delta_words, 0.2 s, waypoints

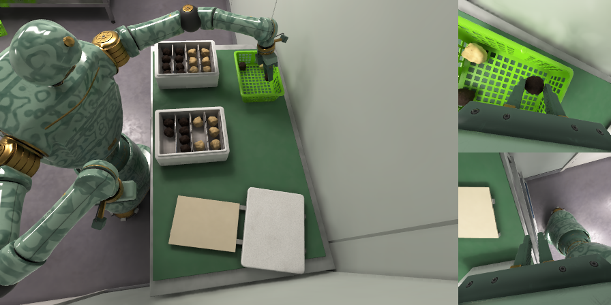R -248 763 169, 1 100 0, -99 1 -13, 14. L 245 816 746, 28 95 -16, 26 -23 -94, 36. Base. Camera 921, 8 91 41, 100 -9 0

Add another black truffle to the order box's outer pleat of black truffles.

R right 0 L left 33 up 31 near 29 cw 1 close 1 B500500500
